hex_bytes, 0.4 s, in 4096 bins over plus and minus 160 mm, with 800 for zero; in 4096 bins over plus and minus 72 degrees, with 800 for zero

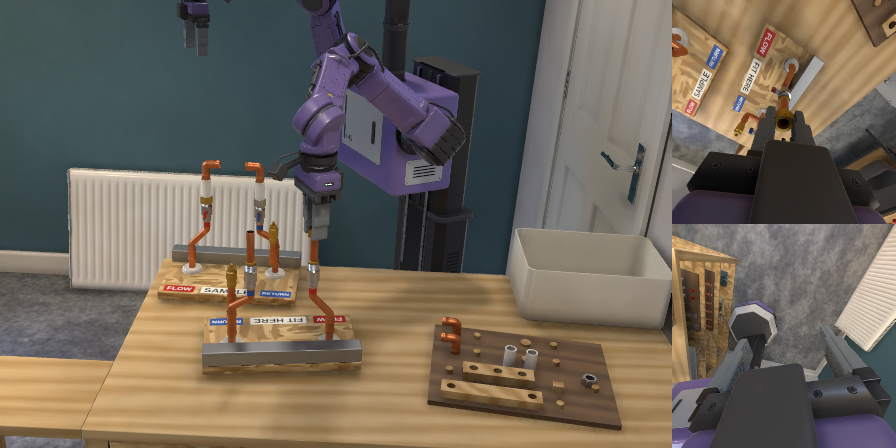R -356 456 2159, 0 100 0, -46 0 89, 94. L -10 610 1345, 0 100 1, 45 1 -89, 24. Base. Camera 878, 2 41 91, 100 -4 0

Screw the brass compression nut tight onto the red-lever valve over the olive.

8008008008008008000007FD8059E9800800800FFF800800800
